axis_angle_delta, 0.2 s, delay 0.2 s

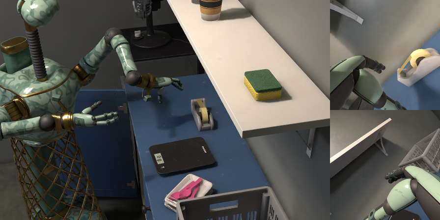R 462 -40 1078, 20 98 6, 98 -20 1, 81, tips 13 -10 103, 18 89 104, 3 90 105. L 430 327 938, 2 41 -91, -40 -83 -39, 81, tips 13 11 103, 18 -88 105, 3 -89 105. Camera 1435 -872 1907, -55 63 -55, 77 63 -4

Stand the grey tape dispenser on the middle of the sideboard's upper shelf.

right position: 0.0 0.0 0.0
left position: 7.9 4.6 -0.6; rotation: -0.30 0.25 -0.92 13.4; thumb: 0.0 0.0 0.0; index: 0.0 -0.1 0.0; middle: 0.0 0.0 0.0
